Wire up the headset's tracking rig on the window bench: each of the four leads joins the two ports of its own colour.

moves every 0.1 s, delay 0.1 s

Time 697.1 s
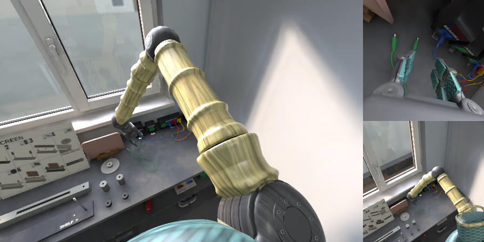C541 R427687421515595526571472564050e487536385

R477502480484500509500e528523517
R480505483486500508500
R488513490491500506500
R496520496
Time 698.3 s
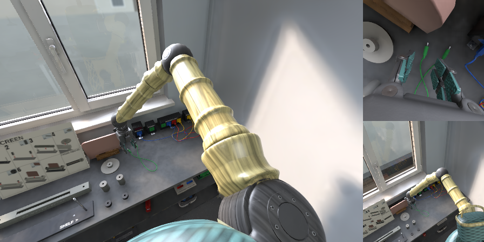C541 R416694411500600500573500568050e497550393

R499522502500496499500e496519502
R499521501500497500495
R500518499500498500500
R500514499
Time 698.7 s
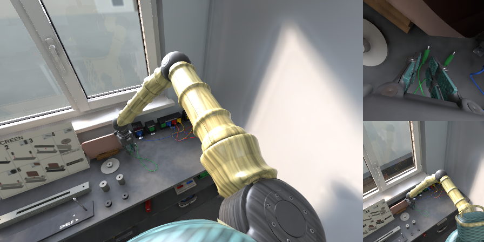C541 R415702412500600499569500572022e496558394

R500509499
R500503500
hold
hold
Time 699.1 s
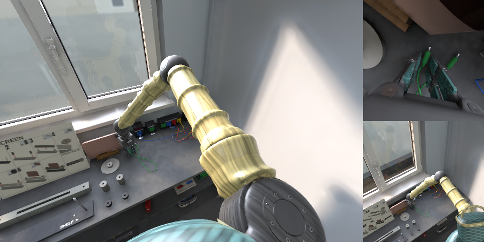C541 R415706412500600500569500573022e494560394

R500502500500501500500
R500501500500502500490
R500501500500502499490
R500501500499501499479
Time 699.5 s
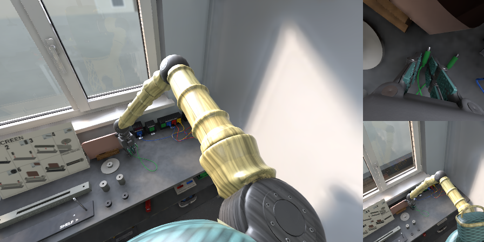C541 R415706412500600500570500571012e494560394

hold
R499501500500500500500
hold
hold
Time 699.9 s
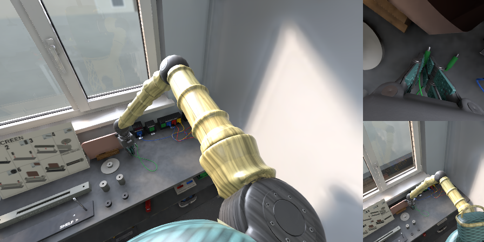C541 R415706412500600500570500571009e494560394

hold
R502489500500501500500
R506478502501502501500
R517472507503505503500e522472502
R531473512505509504500e530467502
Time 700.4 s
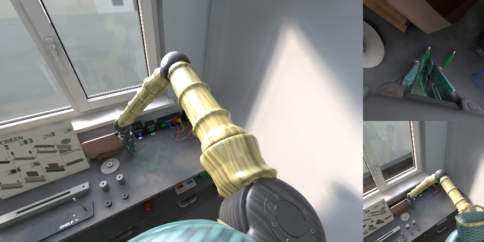C541 R417700413499600501572500570009e499552394

R539473516507512505500e533462500
R541474518507512506500e531461497
R541477520507512506500e527464495
R541482524507512505500e524470495
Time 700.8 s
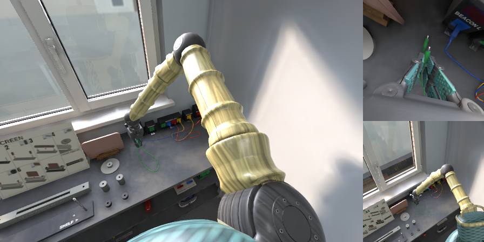C541 R434689420491599512583501556009e512536393

R541489529504509502500e526485499
R540496533501507499500e534501505
R537503536497504497500
R535507538494501495500
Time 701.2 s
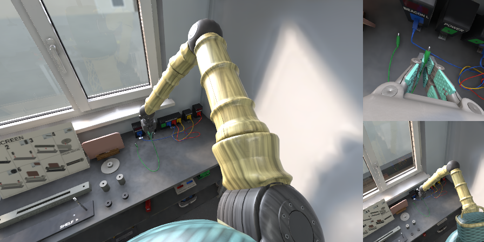C541 R452685433490598517589501545009e527535395

R533510537492500495500e535532511
R531510537492500496500e531535510
R531511535493500496500e522533508
R528512531494500497500
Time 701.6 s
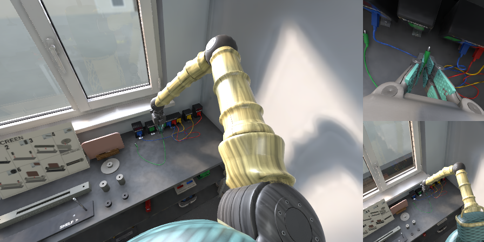C541 R467689450497600505589500545009e540550399

R517516519496500498500
R505518507
R500512501
hold
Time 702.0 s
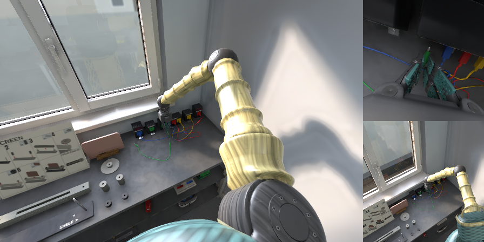C541 R473696457500600500589500545009e540556400

R500499499
hold
R499500500
R497500502
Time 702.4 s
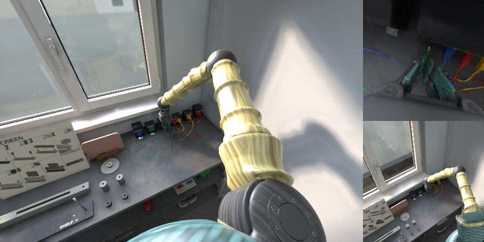C541 R473697457500600500589500545009e540557400

R496499504
R497499504
R498499503
R498499502
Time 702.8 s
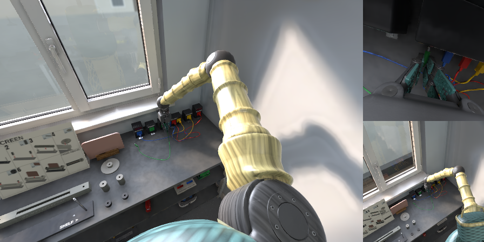C541 R472697459500600500589500545009e539558401

R498499502
R498500503
R498500503
R498500502
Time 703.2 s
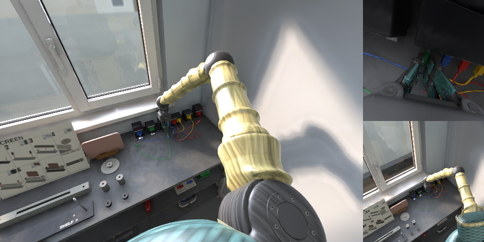C541 R471697460500600500589500545009e538559401

hold
R499500501
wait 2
R498500503
R497500505
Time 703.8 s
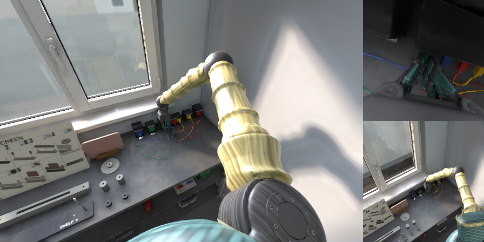C541 R471697460500600500589500545009e537559401

R496500506
R496500508
R495500509
R495500510
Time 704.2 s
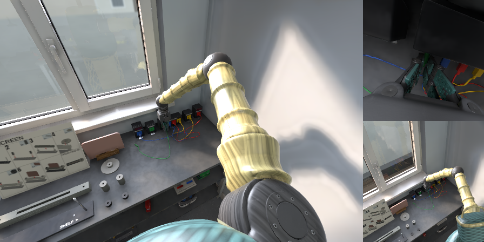C541 R470697462500600499589500545009e536560401

R496500508
hold
hold
R498500504
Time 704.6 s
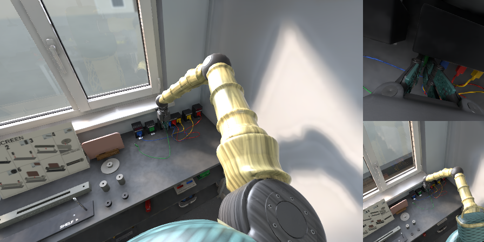C541 R470697462501600499589500545009e535561402

R499500501e505499500
R500500499
R500500498
hold
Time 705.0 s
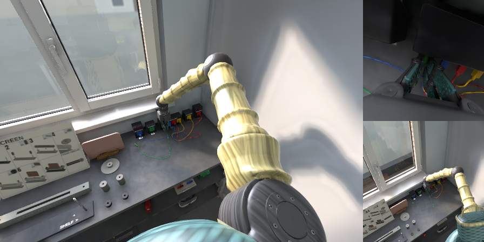C541 R470697462500600500589500545009e537560401

hold
R500499498499500500510
R500499499499500500504
R500498500500500500506
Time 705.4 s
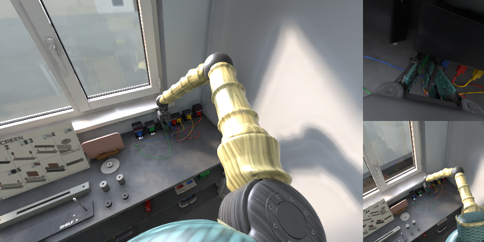C541 R470697461500600500589500545019e537560401

R499495500
R499489500500500500506
R500483500
R500476499
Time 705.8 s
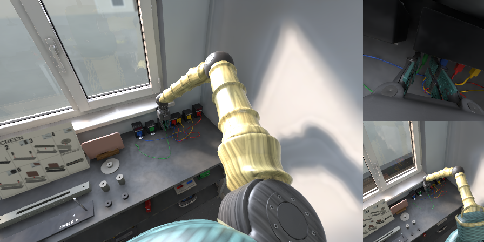C541 R470693462500600500589500545023e538557400

R500470499500500500503
R500468499e511484497
R499473500
R499482500
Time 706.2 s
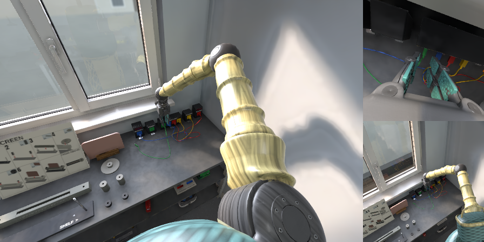C541 R470680462499600500589500545026e542550399

R500492499
hold
hold
R491502493502500501508
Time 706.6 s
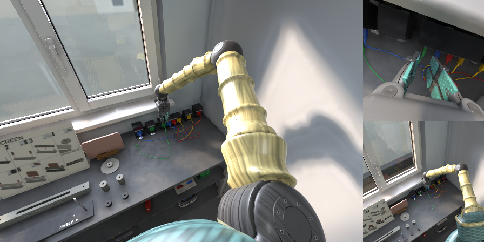C541 R470678462500600500589500545026e543549399

R481504484505500502521
R471505476507500502500e484489498
R465506471508500503512
R461506469508500504500
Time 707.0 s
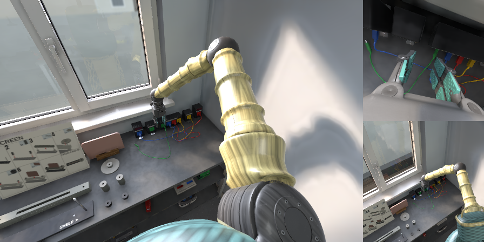C541 R459681453496599509589499545052e536544398

R461507468506498504500
R461508466502492501500e469497497
R462508466498486498500
R462508467494482495500
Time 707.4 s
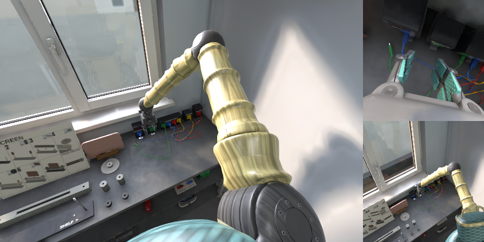C541 R442684439493599513584499555052e522541396

R462508468493480494500e473518501
R465510470493481495500e475521501
R470512473494483496500e476520500
R482516484496490497500e483518500
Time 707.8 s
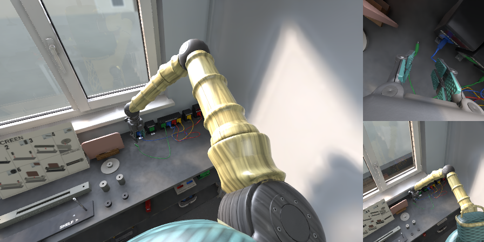C541 R428688427499600503567499574052e513547396

R493518494
R499513499
R501504500500500501500
hold
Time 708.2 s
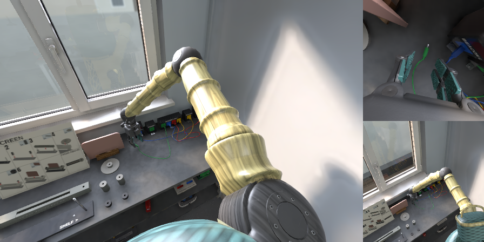C541 R425695424501600500563499578052e506554396

hold
hold
hold
R499508500500503500483
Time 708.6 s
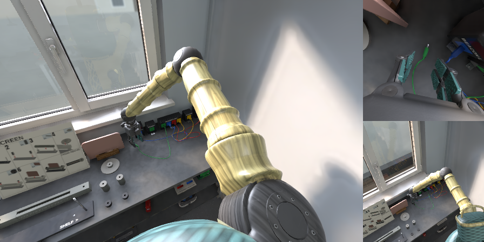C541 R425694424500600500563500578052e507554396

R498516499500505500474
R498520499500505500500
R499520499500503500492
R501518499500502500500
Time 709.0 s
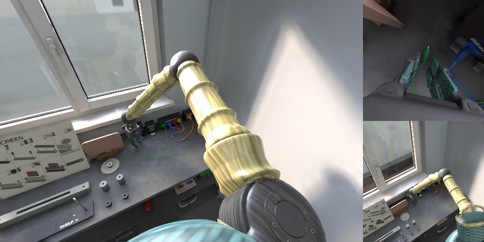C541 R425702424500600500568500574023e503559396

R501514500e498512501
R500509499
hold
hold
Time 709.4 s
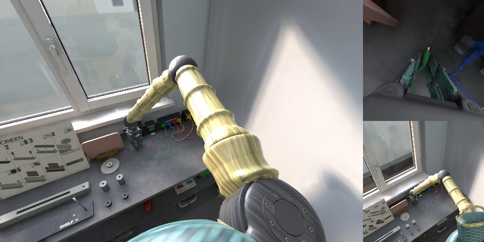C541 R424706424500600500568500573023e502561397

R500502500
R501501499500500500490
R501501499500500500490
R501501500500500499482
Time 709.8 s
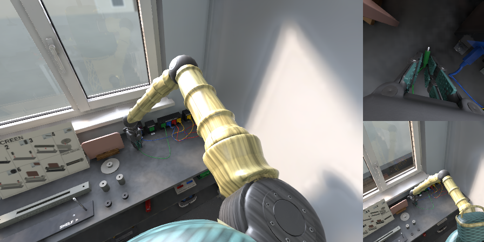C541 R425706424500600500568500573013e503561396

hold
hold
hold
hold
hold
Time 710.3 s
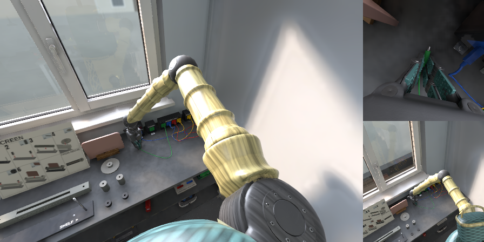C541 R425706424500600500568500573009e502561396

R501489500
R503477500501503501500
R511465502503510503500e518467499
R521461504505517504500e525457497
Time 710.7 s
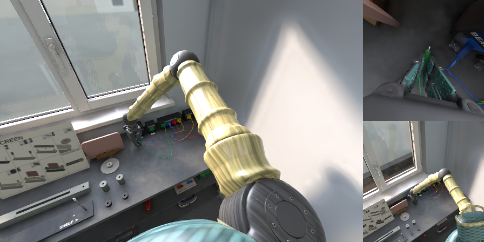C541 R427697424498600503573500568009e507553396

R529465512506520505500e526459496
R533474520505520504500e527469497
R534491529500513501500e529496504
R532505535496506497500e527518509
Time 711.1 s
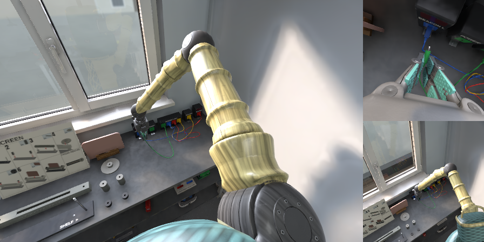C541 R441686433494599509588501547009e519541396

R530514537494502496500
R525516533494500496500
R515518519496499497500
R505519506499500499500
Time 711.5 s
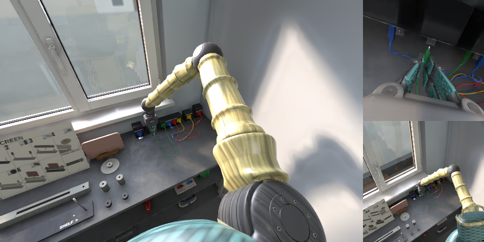C541 R451692445499600501589500545009e525551398

R501512500
hold
hold
hold
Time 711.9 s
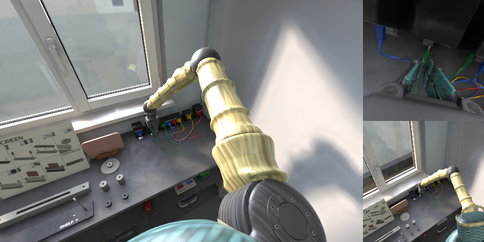C541 R452697446500600501589500545009e524555399

hold
hold
R499499499
R498499499
hold
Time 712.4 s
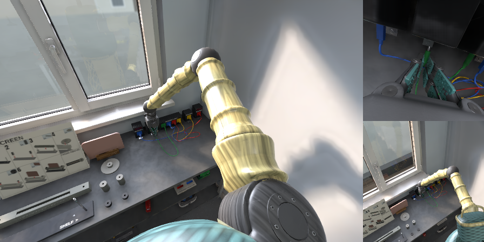C541 R452697446500600501589500545009e524555399

hold
hold
R499500503
R497501506
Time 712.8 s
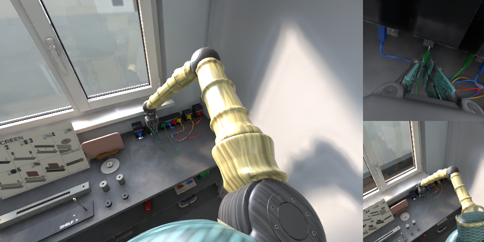C541 R451697446500600501589500545009e524555400

R497501505
R499500503
R499499503500500500500
R498499502e502505501
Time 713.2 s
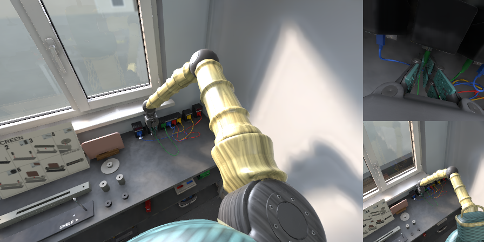C541 R451697448500600501589500545009e523556399

R498499502
R498500503
R498500503
hold
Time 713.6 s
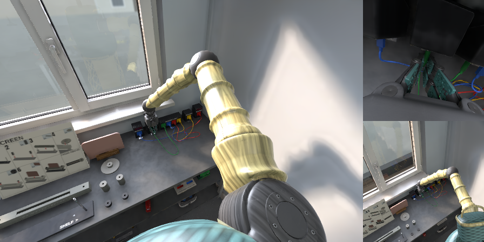C541 R450697450500600500589500545009e523558400

hold
R498500503
R497500505
R496500507
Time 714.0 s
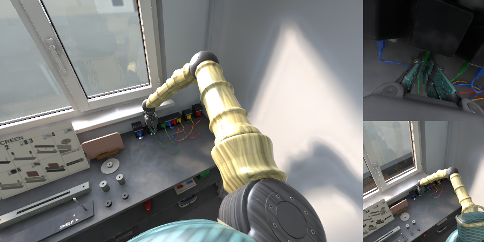C541 R450697450500600500589500545009e522559400

R496500508
R496500508
R496500508
R495500509
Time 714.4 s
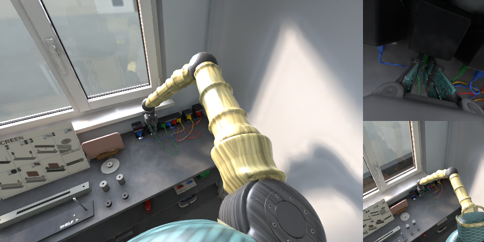C541 R449697452500600499589500545009e522560401

hold
hold
R498500504
R500500500
